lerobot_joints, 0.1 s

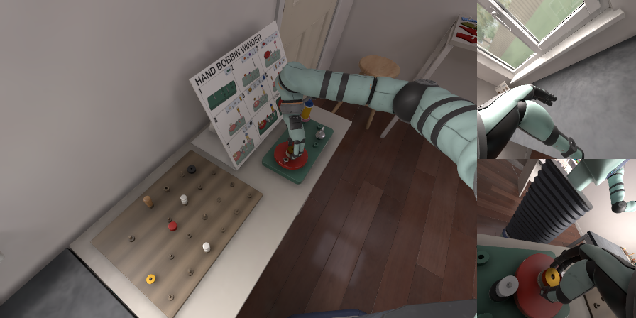R joints -24 66 27 79 149 -127 -75, 187 -582 61, 0 0 -100, -4 100 0, 32, tips 13 17 105, 20 61 105, 5 62 105. L joints 68 -15 26 106 43 -162 56, 537 159 319, 0 0 -100, -100 0 0, 81, tips 13 10 103, 18 -89 104, 3 -90 105. Torso joints 266. Base. Camera 402 -136 612, -7 -60 -79, -100 8 3
{"right_j1.pos": -24.5, "right_j2.pos": 65.9, "right_j3.pos": 26.6, "right_j4.pos": 78.8, "right_j5.pos": 149.0, "right_j6.pos": -126.9, "right_j7.pos": -74.6, "right_grip.pos": 39, "right_thumb_x.pos": 12.8, "right_thumb_y.pos": 17.2, "right_thumb_z.pos": 104.5, "right_index_x.pos": 20.0, "right_index_y.pos": 61.2, "right_index_z.pos": 105.4, "right_middle_x.pos": 5.2, "right_middle_y.pos": 61.9, "right_middle_z.pos": 105.2, "left_j1.pos": 68.1, "left_j2.pos": -15.4, "left_j3.pos": 26.1, "left_j4.pos": 106.4, "left_j5.pos": 42.6, "left_j6.pos": -162.1, "left_j7.pos": 56.4, "left_grip.pos": 100, "left_thumb_x.pos": 12.8, "left_thumb_y.pos": 10.3, "left_thumb_z.pos": 103.3, "left_index_x.pos": 17.8, "left_index_y.pos": -89.0, "left_index_z.pos": 104.3, "left_middle_x.pos": 3.4, "left_middle_y.pos": -89.5, "left_middle_z.pos": 105.3, "t1.pos": 265.7, "forward.pos": 0.0, "left.pos": 0.0, "turn_left.pos": 0.0}

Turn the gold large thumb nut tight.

{"right_j1.pos": -24.5, "right_j2.pos": 65.7, "right_j3.pos": 26.8, "right_j4.pos": 78.9, "right_j5.pos": 148.7, "right_j6.pos": -126.3, "right_j7.pos": -74.1, "right_grip.pos": 32, "right_thumb_x.pos": 12.8, "right_thumb_y.pos": 21.2, "right_thumb_z.pos": 104.5, "right_index_x.pos": 20.0, "right_index_y.pos": 59.2, "right_index_z.pos": 105.4, "right_middle_x.pos": 5.2, "right_middle_y.pos": 59.9, "right_middle_z.pos": 105.2, "left_j1.pos": 68.1, "left_j2.pos": -15.4, "left_j3.pos": 26.0, "left_j4.pos": 106.4, "left_j5.pos": 42.6, "left_j6.pos": -162.1, "left_j7.pos": 56.4, "left_grip.pos": 100, "left_thumb_x.pos": 12.8, "left_thumb_y.pos": 10.3, "left_thumb_z.pos": 103.3, "left_index_x.pos": 17.8, "left_index_y.pos": -89.0, "left_index_z.pos": 104.3, "left_middle_x.pos": 3.4, "left_middle_y.pos": -89.5, "left_middle_z.pos": 105.3, "t1.pos": 265.7, "forward.pos": 0.0, "left.pos": 0.0, "turn_left.pos": 0.0}
